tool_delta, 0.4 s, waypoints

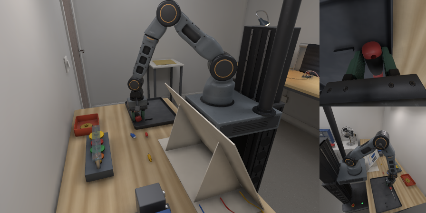R -118 475 884, 0 100 1, -95 0 -31, 39. Base. Camera 498, 0 43 90, 100 1 0

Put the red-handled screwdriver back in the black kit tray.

R489519385500501500500 B500500500
